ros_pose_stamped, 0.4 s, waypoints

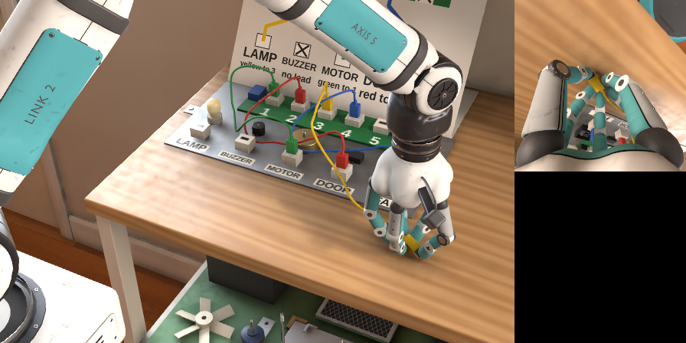R 506 -319 843, 0 0 -100, 35 94 0, 31, tips 0 -33 146, 15 -4 149, 11 15 147, -11 15 146, -14 -4 149. Base. Camera -264 -532 1583, 68 39 -62, 47 -88 -4
pose: {position: {x: 0.5061, y: -0.3189, z: 0.8429}, orientation: {x: -0.179, y: -0.984, z: -0.002, w: 0.001}}
gripper: {position: 0.0306}
thumb: {thumb_x: 0.0000, thumb_y: -0.0329, thumb_z: 0.1465}
index: {index_x: 0.0150, index_y: -0.0040, index_z: 0.1494}
middle: {middle_x: 0.0108, middle_y: 0.0150, middle_z: 0.1467}
ring: {ring_x: -0.0113, ring_y: 0.0148, ring_z: 0.1463}
little: {little_x: -0.0135, little_y: -0.0036, little_z: 0.1491}
base: {forward: 0.0000, left: 0.0000, turn_left: 0.000}

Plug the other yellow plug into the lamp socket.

pose: {position: {x: 0.5186, y: -0.3001, z: 0.9332}, orientation: {x: -0.372, y: -0.928, z: -0.007, w: -0.005}}
gripper: {position: 0.0302}
thumb: {thumb_x: 0.0000, thumb_y: -0.0332, thumb_z: 0.1469}
index: {index_x: 0.0105, index_y: -0.0037, index_z: 0.1479}
middle: {middle_x: 0.0106, middle_y: 0.0149, middle_z: 0.1467}
ring: {ring_x: -0.0111, ring_y: 0.0144, ring_z: 0.1462}
little: {little_x: -0.0082, little_y: -0.0026, little_z: 0.1469}
base: {forward: 0.0001, left: 0.0000, turn_left: 0.000}
